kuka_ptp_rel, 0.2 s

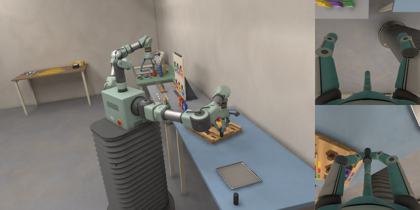R joints 92 85 -81 105 -131 125 -11, 372 -509 956, 0 1 -100, -98 22 0, 16, tips 0 -16 146, 13 7 146, -15 9 146. L joints 140 36 -122 69 -104 134 -113, 503 316 1215, 0 0 -100, 0 -100 0, 142, tips 0 82 147, 71 -41 147, -71 -41 147. Torso joints 310. Base. Camera -664 -1255 1648, 56 74 -37, 76 -64 -11

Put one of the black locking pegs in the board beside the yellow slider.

R: PTP_REL {A1 2.99, A2 -6.88, A3 -4.00, A4 -4.62, A5 0.23, A6 -1.16, A7 0.32}
R: GRIP(1.8)
L: PTP_REL {A1 -0.08, A2 0.11, A3 0.26, A4 0.08, A5 -0.27, A6 0.18, A7 -0.01}
